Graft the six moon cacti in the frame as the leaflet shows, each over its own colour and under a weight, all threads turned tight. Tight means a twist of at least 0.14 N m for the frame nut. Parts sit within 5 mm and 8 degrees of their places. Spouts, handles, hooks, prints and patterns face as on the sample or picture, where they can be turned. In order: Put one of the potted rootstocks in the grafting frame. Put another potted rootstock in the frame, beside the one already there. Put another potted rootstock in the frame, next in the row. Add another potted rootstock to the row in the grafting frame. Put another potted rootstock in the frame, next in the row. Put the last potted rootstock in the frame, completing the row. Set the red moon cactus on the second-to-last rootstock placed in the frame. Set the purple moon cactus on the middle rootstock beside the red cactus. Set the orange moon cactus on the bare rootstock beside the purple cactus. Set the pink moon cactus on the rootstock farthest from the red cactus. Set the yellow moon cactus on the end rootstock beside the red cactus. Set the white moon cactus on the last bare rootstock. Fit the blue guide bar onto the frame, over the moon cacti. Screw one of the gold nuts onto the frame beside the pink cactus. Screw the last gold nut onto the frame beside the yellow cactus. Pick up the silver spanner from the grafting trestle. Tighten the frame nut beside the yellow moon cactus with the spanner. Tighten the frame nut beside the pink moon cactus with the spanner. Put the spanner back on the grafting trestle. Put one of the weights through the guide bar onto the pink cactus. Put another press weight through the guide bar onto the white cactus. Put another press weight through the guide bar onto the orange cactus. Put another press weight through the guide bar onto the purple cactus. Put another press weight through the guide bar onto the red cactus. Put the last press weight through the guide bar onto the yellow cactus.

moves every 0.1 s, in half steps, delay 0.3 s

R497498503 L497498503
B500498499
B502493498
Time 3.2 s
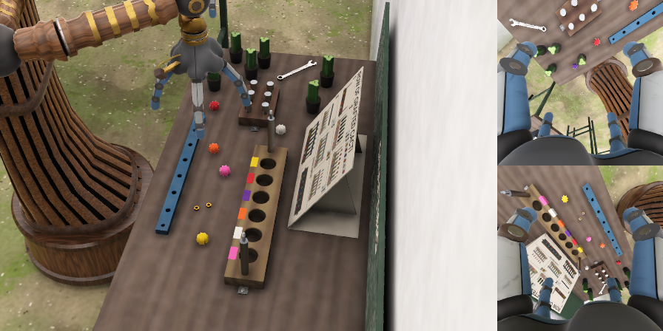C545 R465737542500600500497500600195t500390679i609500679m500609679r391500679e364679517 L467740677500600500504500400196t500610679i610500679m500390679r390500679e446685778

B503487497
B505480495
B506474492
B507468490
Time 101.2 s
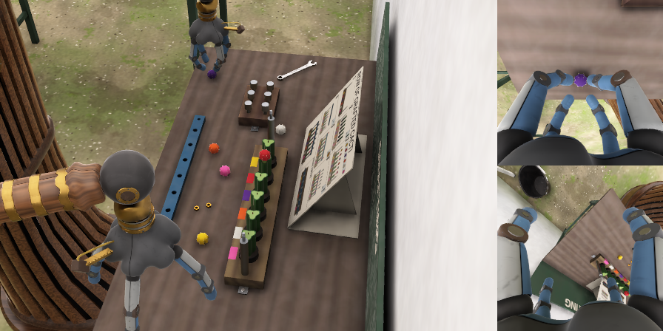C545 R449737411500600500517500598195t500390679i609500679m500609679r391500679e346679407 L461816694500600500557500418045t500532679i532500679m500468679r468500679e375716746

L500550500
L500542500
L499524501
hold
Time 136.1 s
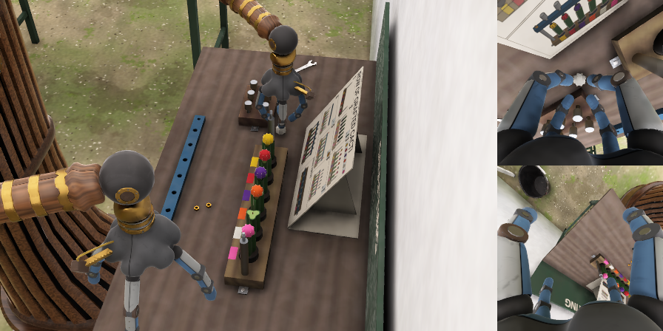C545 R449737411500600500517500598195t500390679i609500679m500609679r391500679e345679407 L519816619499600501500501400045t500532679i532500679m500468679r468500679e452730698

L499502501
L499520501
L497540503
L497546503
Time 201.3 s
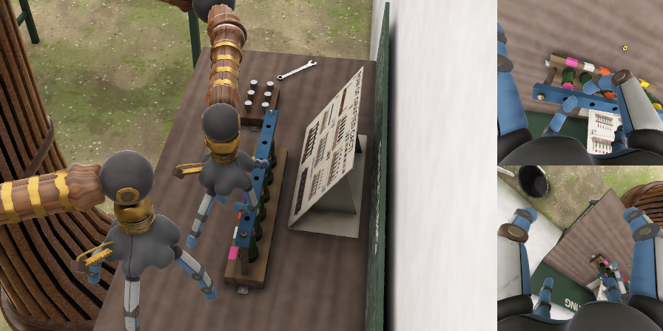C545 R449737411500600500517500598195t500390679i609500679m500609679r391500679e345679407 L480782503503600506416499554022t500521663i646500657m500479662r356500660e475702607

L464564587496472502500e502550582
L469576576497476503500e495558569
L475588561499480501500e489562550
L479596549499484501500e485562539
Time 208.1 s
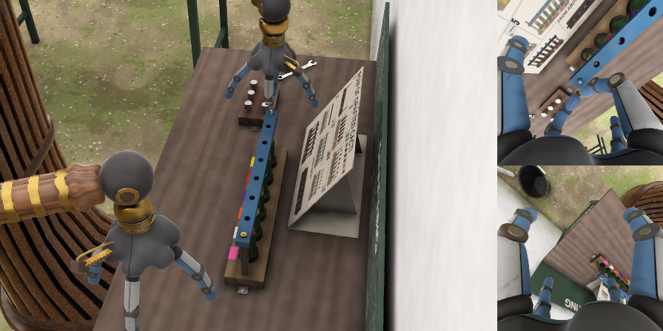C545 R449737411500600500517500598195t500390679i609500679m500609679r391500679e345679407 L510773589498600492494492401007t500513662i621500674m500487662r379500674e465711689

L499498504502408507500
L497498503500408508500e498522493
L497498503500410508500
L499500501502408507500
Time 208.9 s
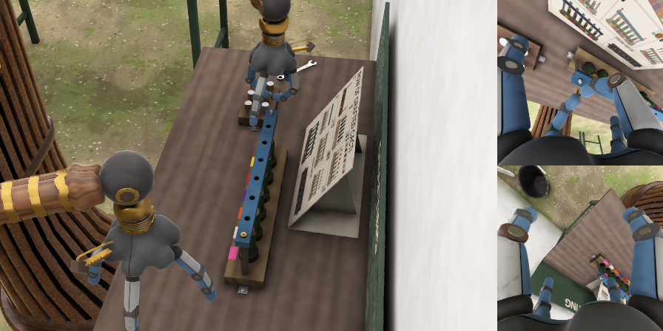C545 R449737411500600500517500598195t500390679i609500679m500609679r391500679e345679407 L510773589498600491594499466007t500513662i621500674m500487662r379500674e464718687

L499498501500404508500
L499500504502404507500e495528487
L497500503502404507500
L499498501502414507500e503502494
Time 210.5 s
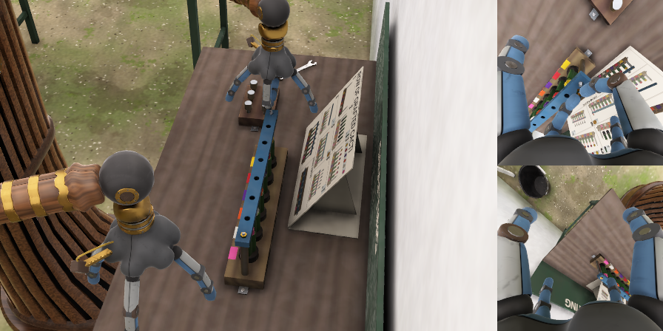C545 R449737411500600500517500598195t500390679i609500679m500609679r391500679e345679407 L510778589498600491523509597007t500513662i621500674m500487662r379500674e462728685

L497510500
L499506501
hold
hold
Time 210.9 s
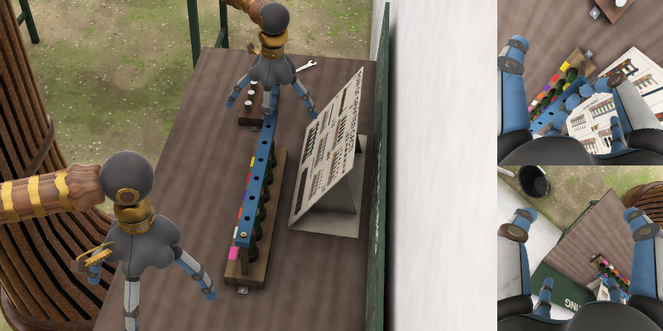C545 R449737411500600500517500598195t500390679i609500679m500609679r391500679e345679407 L510782588498600491523509597007t500513663i621500674m500487662r379500674e461730685

hold
L497500503499514499500
L497504503498532496500i501500499r498500499
L497502503498550496500i502500499
L497500503500566494500
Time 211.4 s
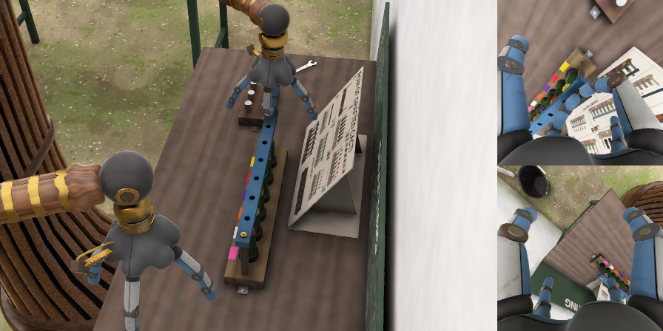C545 R449737411500600500517500598195t500390679i609500679m500609679r391500679e345679407 L510783588498600491523509597007t500513663i621500674m500487662r379500674e461731684

L499498501498580493500m500505497
L499498501498588493500
L499500501498592493500
L499500501497594492500
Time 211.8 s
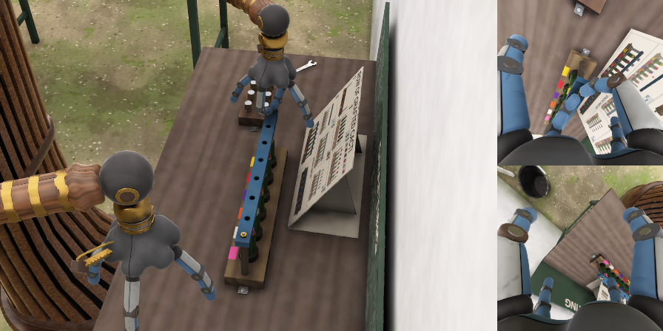C545 R449737411500600500517500598195t500390679i609500679m500609679r391500679e345679407 L510784588498600491557508582007t500513663i623500673m500487662r378500673e461728686

L497500503497594492500i501500500m500504498r498500499e507484498
L497498503498594490500i502500499m500503498r497500499
L497498503498594490500i503500498r496500498
L497500503498594493500i503500498r497500498
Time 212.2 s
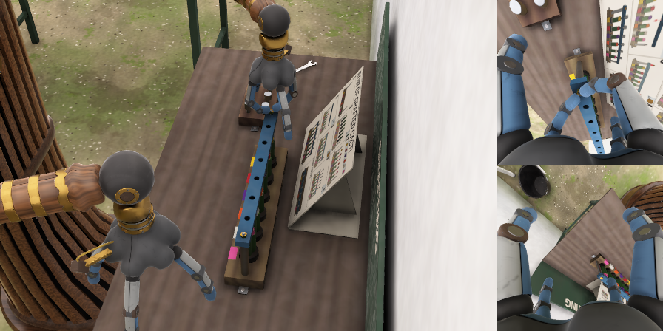C545 R449737411500600500517500598195t500390679i609500679m500609679r391500679e345679407 L510784588498600491596504526007t500513663i623500673m500487662r377500673e463721687

L497500503498594493500t500498498i504500498r496500498
L499500501497594492500i504500498r496500498e506486497
L499500501497594492500i503500498r497500498
L497498503498594490500t500497498
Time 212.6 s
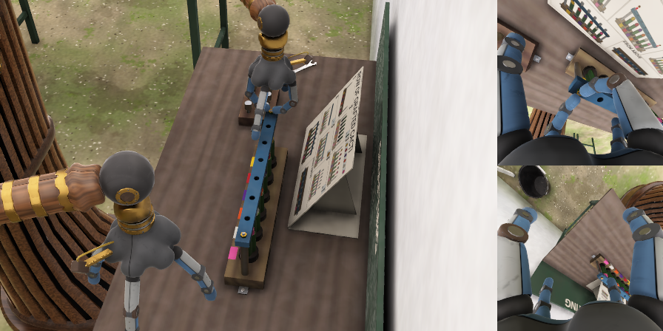C545 R449737411500600500517500598195t500390679i609500679m500609679r391500679e345679407 L510784588498600492590498456006t500513663i626500672m500487662r374500672e464717688

L497498503498594490500i498500501m500504497r502500501
L497498503498594493500t500496497i495500503r505500503e504490496
L500498503498594493500i494500504r506500504
L500498503497594492500i495500503r505500503
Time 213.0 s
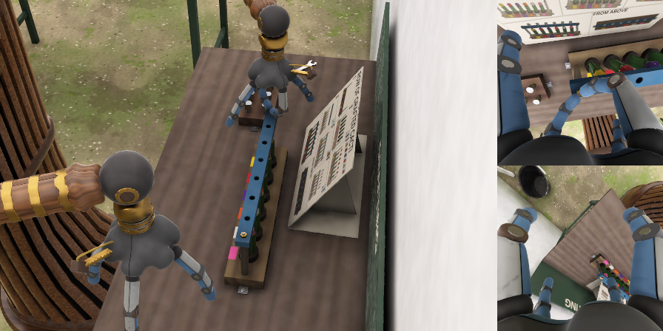C545 R449737411500600500517500598195t500390679i609500679m500609679r391500679e345679407 L510784588499600492537493408007t500513663i630500669m500487662r370500669e465712688

L497498503497594492500
L497498503500594492500
L499498501500594492500e506490494
L500498503498594493500i498500501r502500501
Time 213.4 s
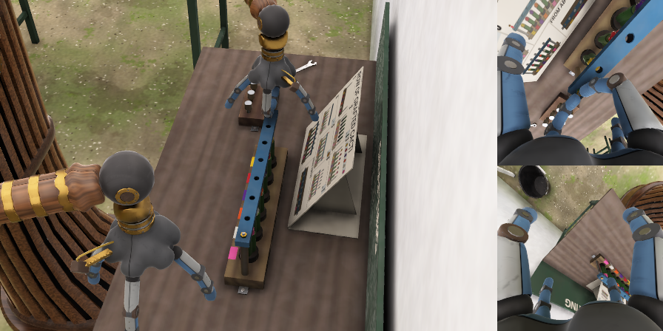C545 R449737411500600500517500598195t500390679i609500679m500609679r391500679e345679407 L510784588498600492466492406007t500513663i625500673m500487662r375500673e466709689

L500498503498594493500
L500500503497594492500
L500500503497594492500
L500498503498594493500r501500501e504496493
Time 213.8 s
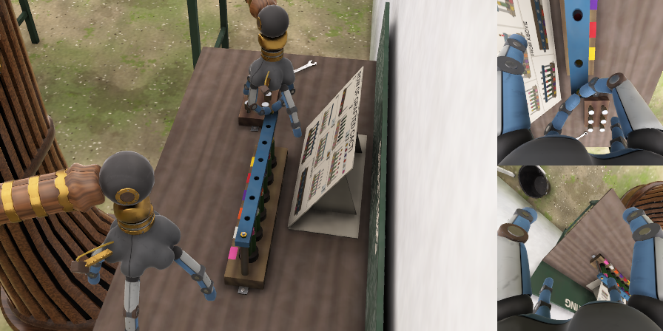C545 R449737411500600500517500598195t500390679i609500679m500609679r391500679e345679407 L510784588499600492412495452007t500513663i623500673m500487662r377500673e466706689

L499500501500594492500
L499500501497586492500
L499500501498572493500t500497498m500504498
L499500501498546496500t500499499m500502499
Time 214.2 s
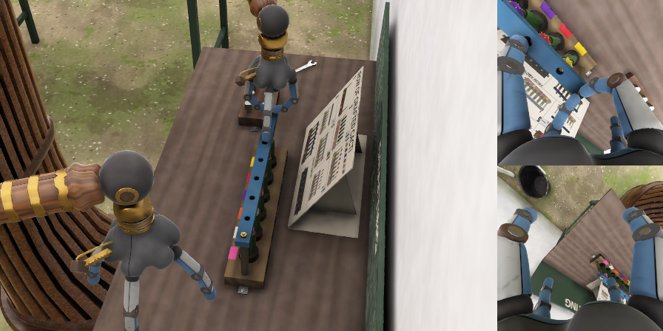C545 R449737411500600500517500598195t500390679i609500679m500609679r391500679e345679407 L510784588498600492403500523007t500513663i622500674m500487663r378500674e467703689

Lt500501500m500499500
L499500501500502500500t500501500
Lt500502500m500497500r499500500
L497498503t500503500m500497500
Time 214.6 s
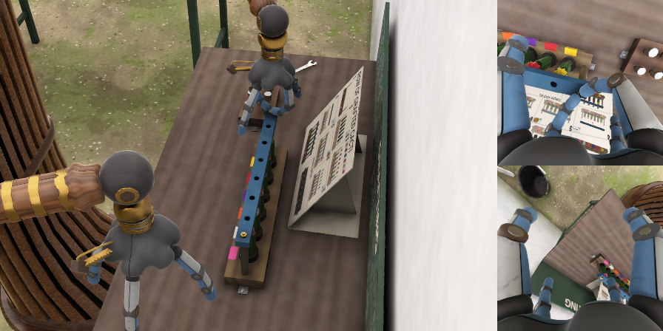C545 R449737411500600500517500598195t500390679i609500679m500609679r391500679e345679407 L510784588499600491428505569007t500513662i622500674m500487663r379500675e467702689

Lt500505500m500495500
Li510500494r491500494
Li516500490r485500489
Li516500489r484500489
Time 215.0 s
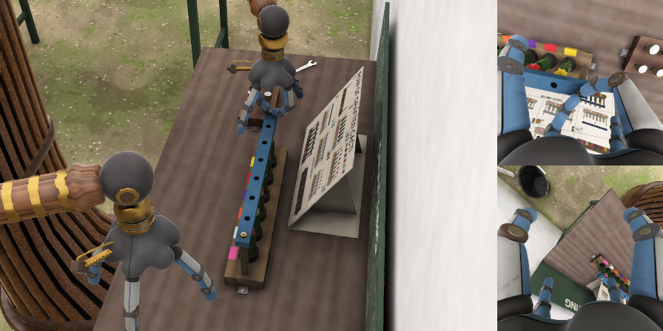C545 R449737411500600500517500598195t500390679i609500679m500609679r391500679e345679407 L510784588499600491429505570011t500515662i622500674m500485662r377500675e467702689

Li513500490r486500489
Li509500493r491500493
Li506500495r494500495
Li504500497
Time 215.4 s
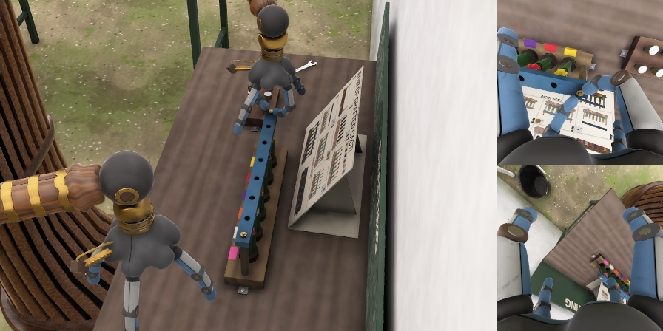C545 R449737411500600500517500598195t500390679i609500679m500609679r391500679e345679407 L510784588499600491429505570019t500519662i636500666m500481662r365500666e467701689

hold
Lr499500499
L500500503
L500502503497498500500
L497502503497476503500
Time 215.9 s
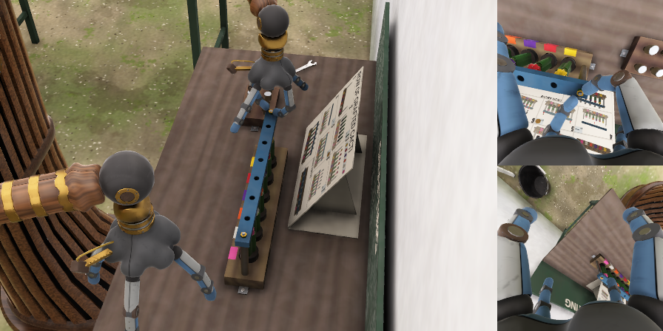C545 R449737411500600500517500598195t500390679i609500679m500609679r391500679e345679407 L510784588499600491429505570019t500519662i646500657m500481663r354500658e467701689

L497500503499448504500
L497500503502424507500
L497500503502412510500e500518494
L499498501500406508500
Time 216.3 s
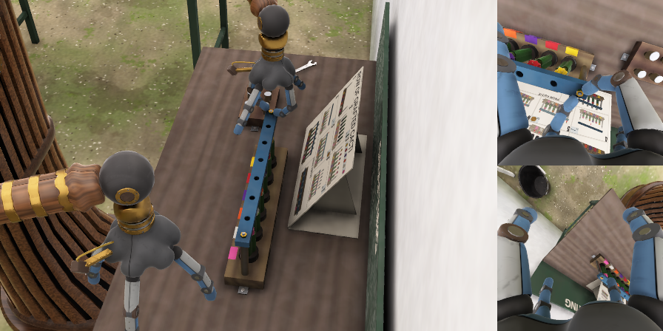C545 R449737411500600500517500598195t500390679i609500679m500609679r391500679e345679407 L510785588498599490420505560019t500519662i646500657m500481663r354500657e466702690

L499498501500406508500
L499498501502406510500
L499500501502406510500e500518494
L497500503502406510500
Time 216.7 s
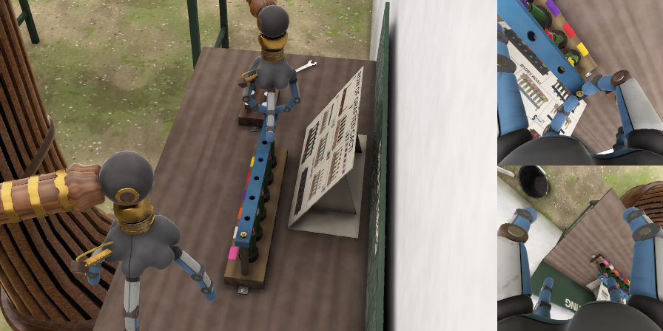C545 R449737411500600500517500598195t500390679i609500679m500609679r391500679e345679407 L510785588499599490400498496019t500519662i646500657m500481663r354500657e466705690

L497498503502406510500
L500498503500406508500
L499498501500406508500e498520496
L497498503502406510500
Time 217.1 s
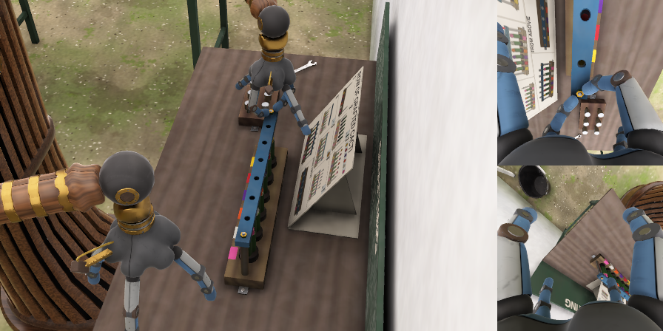C545 R449737411500600500517500598195t500390679i609500679m500609679r391500679e345679407 L510785588498600490428492431019t500519662i646500657m500481663r354500657e465708689

L497500503502406510500
L499500501503406508500
L499498501502406510500e498520493
L497498503502406510500
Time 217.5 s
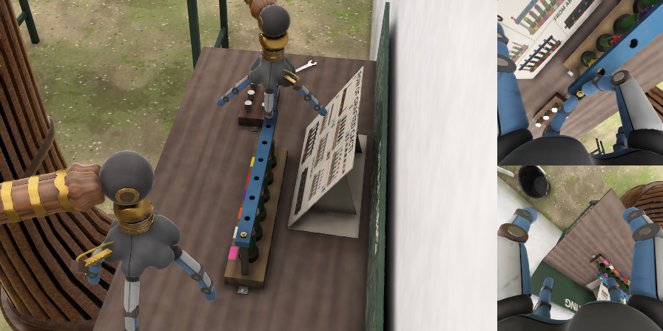C545 R449737411500600500517500598195t500390679i609500679m500609679r391500679e345679407 L510785588498599490493490401019t500519662i646500657m500481663r354500657e465711689

L497500503502406510500
L499498501503406508500e498524490
L499498501502406510500
L497500503502406510500
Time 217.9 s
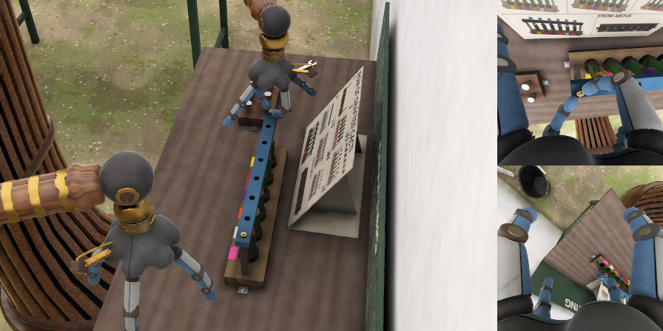C545 R449737411500600500517500598195t500390679i609500679m500609679r391500679e345679407 L510785588498599490561494421019t500519662i646500657m500481663r354500657e464715689

L497500503503406508500
L496500502502406510500
L499498501502406510500
L500498503502406510500e496528490
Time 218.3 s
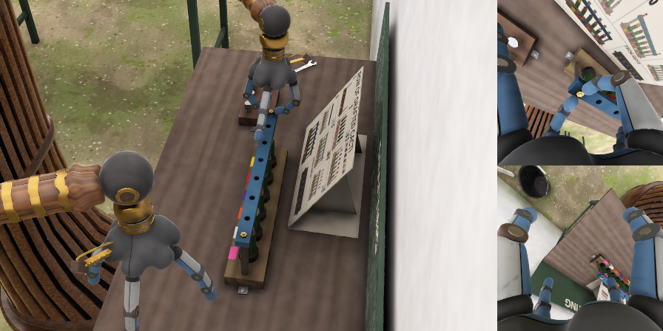C545 R449737411500600500517500598195t500390679i609500679m500609679r391500679e345679407 L510785588498599490598500482019t500519662i646500657m500481663r354500657e463719688

L499498501502406510500
L497500503502406510500
L497498503503406508500
L497500503503406508500
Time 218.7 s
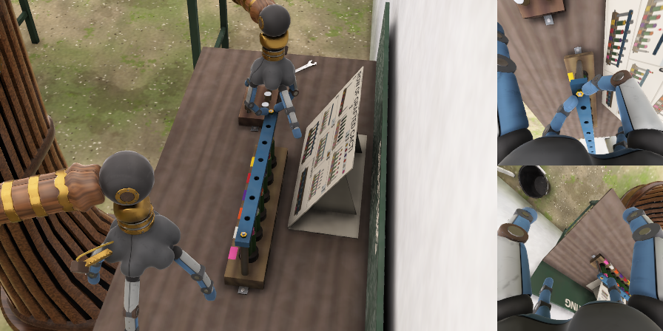C545 R449737411500600500517500598195t500390679i609500679m500609679r391500679e345679407 L510785588498599489585508552019t500519662i646500657m500481663r354500657e462724688

L499500501502412510500e494530483
L499500501500422508500
L499500501500444506500
L497498503501476501500
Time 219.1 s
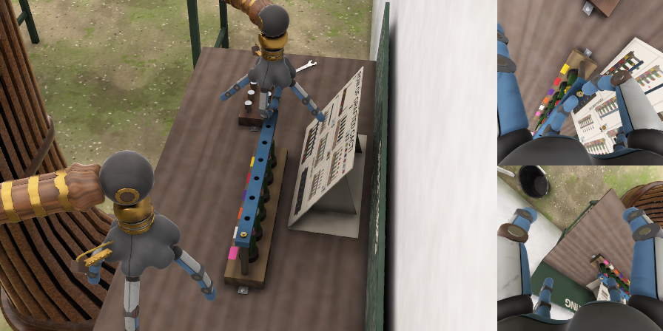C545 R449737411500600500517500598195t500390679i609500679m500609679r391500679e345679407 L510785588498599489521511597019t500519662i646500657m500481663r354500657e460731686

hold
L499498501500500500500
Lt500496500m500505500
hold
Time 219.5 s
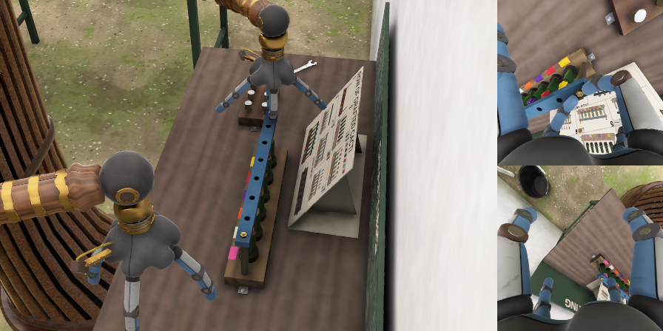C545 R449737411500600500517500598195t500390679i609500679m500609679r391500679e345679407 L510785588499599490495510599019t500519662i646500657m500481663r354500657e459734685

L497500503t500495500m500505500
Lt500499500m500501499r501500501
Lt500498498i497500503m500504497r505500504
Lt500498498i493500506m500505497r507500506
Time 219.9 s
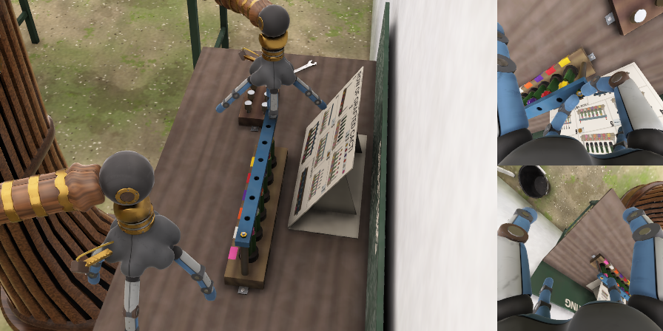C545 R449737411500600500517500598195t500390679i609500679m500609679r391500679e345679407 L510785588498599490495510599011t500515662i646500657m500485663r354500657e459734685

Li492500506m500504498r508500506
Li492500506r508500506
Li492500506r508500506
Lt500498499i492500505r508500505
Li492500505r508500505
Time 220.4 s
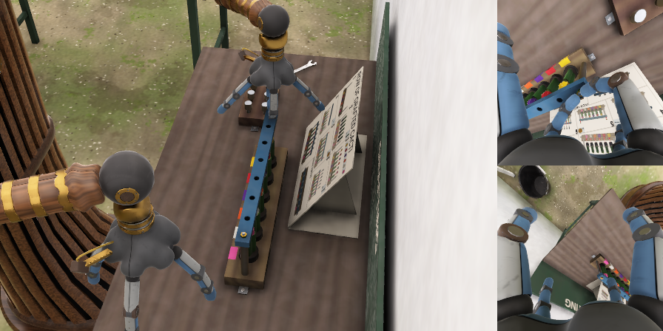C545 R449737411500600500517500598195t500390679i609500679m500609679r391500679e345679407 L510785588498599490495510599009t500514662i640500663m500486662r360500663e459734685

L497500503499518499500i492500505r508500505
L497500503498546496500i492500505r507500504
L500500503498570493500i493500504r507500504
L500498503498584490500
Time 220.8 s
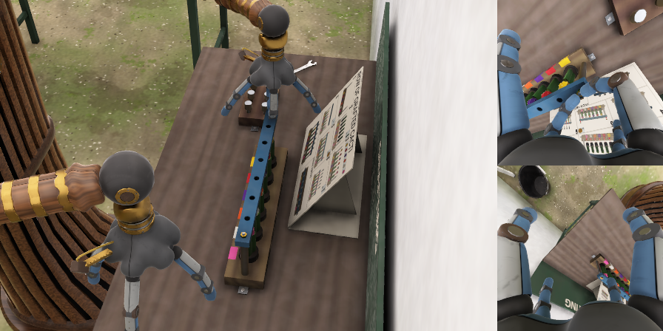C545 R449737411500600500517500598195t500390679i609500679m500609679r391500679e345679407 L510785588498599490495510599009t500514662i630500669m500486662r370500669e459734685

L497500503498592490500
L497500503498594490500t500498499
L497500503498592490500m501503498
L497500503498592490500e507482501
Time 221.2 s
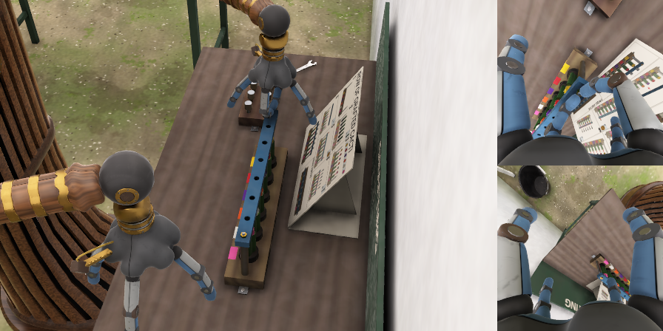C545 R449737411500600500517500598195t500390679i609500679m500609679r391500679e345679407 L510785588498599489543511590007t500513662i622500674m499486662r378500674e460729686

L497500503498594490500
L497500503498594490500
L499500501497592492500
L500500503497592492500
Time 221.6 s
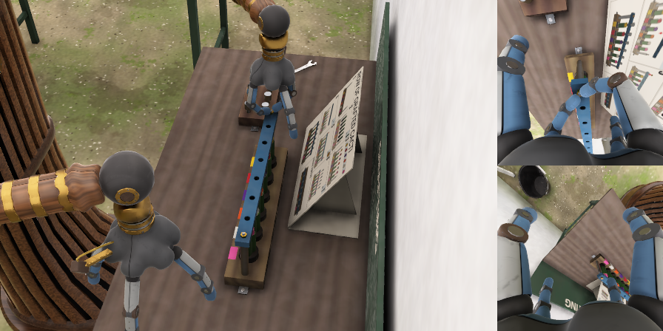C545 R449737411500600500517500598195t500390679i609500679m500609679r391500679e345679407 L510785588498599490592506539007t500513662i622500674m499487661r379500674e462723688

L499500504498594490500e506486497
L499500504497594489500
L499500501496592490500
L499500501498592490500
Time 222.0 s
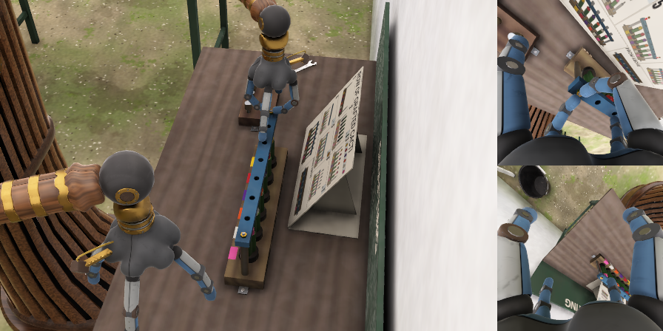C545 R449737411500600500517500598195t500390679i609500679m500609679r391500679e345679407 L510785588497599490595500469007t500513662i622500674m499487661r379500674e463718688

L499500501498592490500
L499500501498594490500e504488498
L497500503497594492500
L497500503497592492500
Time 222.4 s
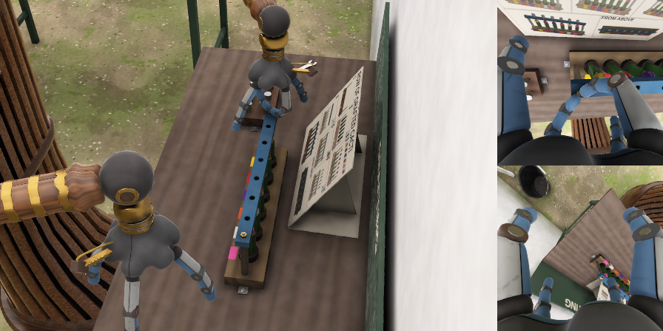C545 R449737411500600500517500598195t500390679i609500679m500609679r391500679e345679407 L510785588498599490551493414007t500513662i622500674m499487661r379500674e464714689

L499500501498592490500
L499500501498594490500
L497500503498594490500e503494497
L499500504498592490500
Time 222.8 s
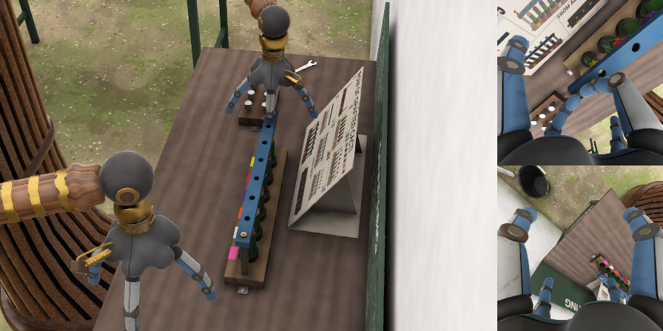C545 R449737411500600500517500598195t500390679i609500679m500609679r391500679e345679407 L510785588498599490482490402007t500513662i622500674m500487661r379500674e465710689

L500500503497592492500
L499500501497592492500
L499500501498592490500m501502499
L497500503498594490500
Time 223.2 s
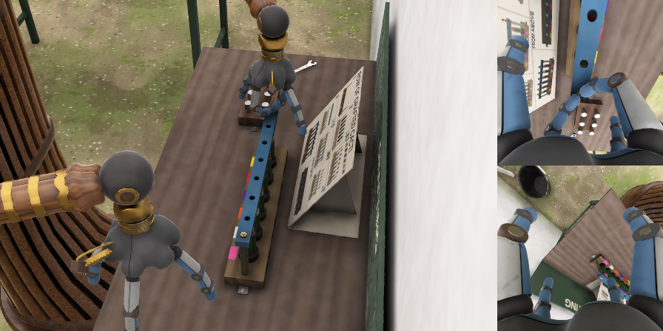C545 R449737411500600500517500598195t500390679i609500679m500609679r391500679e345679407 L510785588498600490422493438007t500513662i622500674m500487661r379500674e466707689

L500500503498594490500e501496499
L500500503498592490500
L499500501498592490500
L499502501497584492500
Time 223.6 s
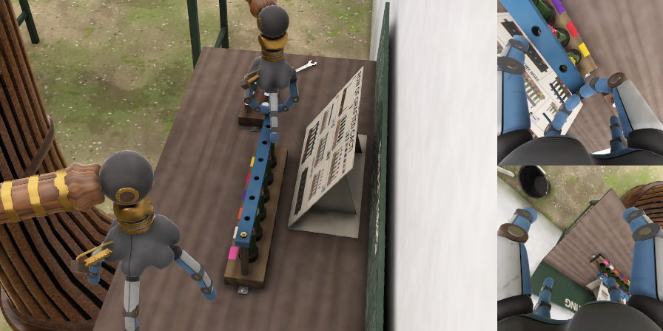C545 R449737411500600500517500598195t500390679i609500679m500609679r391500679e345679407 L510785588498600490400499505007t500513661i622500674m500486662r379500674e466704689

L499502501498572493500m500502499
L499500501498544496500t500499500m500501500
L499500501499516499500t500501500m500499500
L499500501500502500500t500502500
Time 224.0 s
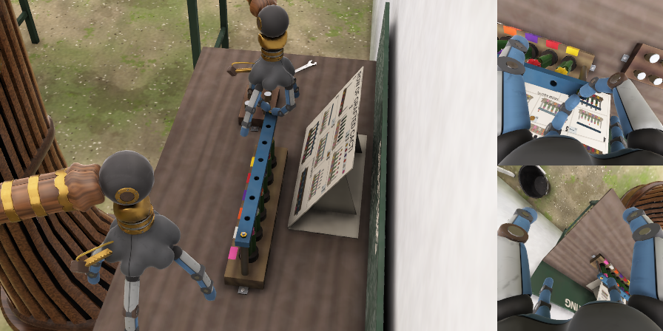C545 R449737411500600500517500598195t500390679i609500679m500609679r391500679e345679407 L510785588499599490426506567007t500513661i622500674m501486662r379500674e466702690

Lt500503500m500497500
Lt500503500m500497500
Lt500503500i503500498m500497500r497500498
Lt500503501i513500492m500497501r486500492
